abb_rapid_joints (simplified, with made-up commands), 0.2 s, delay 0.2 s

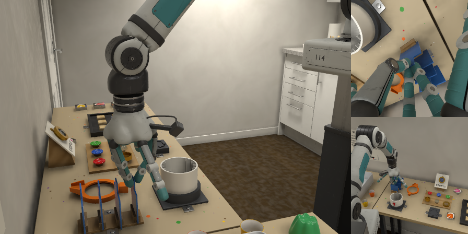R joints 10 56 81 0 42 5, 670 -104 103, 0 0 -100, 97 -25 0, 3, tips 0 -9 148, 112 -36 130, 6 7 152, -7 7 150, -112 -36 130. Torso joints 847. Base. Camera 919 472 437, -50 -81 -31, -85 53 -1
MoveAbsJ [9.8,56.2,81.3,0.0,42.3,4.8], v10, fine, tool0;
g_MoveTo 3.0;
Set_thumb [0.0,-9.1,147.7];
Set_index [112.4,-36.3,129.5];
Set_middle [6.3,7.3,151.5];
Set_ring [-6.6,7.2,150.4];
Set_little [-112.4,-36.3,129.5];
Set_torso [846.9];
Set_base [0.0,0.0,0.0];

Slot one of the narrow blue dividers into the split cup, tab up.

MoveAbsJ [9.8,54.9,81.9,0.0,43.1,4.8], v60, fine, tool0;
g_MoveTo 0.0;
Set_thumb [0.0,-3.4,144.6];
Set_index [104.5,-33.8,136.1];
Set_middle [1.4,2.8,143.6];
Set_ring [-2.6,3.6,144.1];
Set_little [-104.5,-33.9,136.1];
Set_base [-0.1,0.2,0.0];
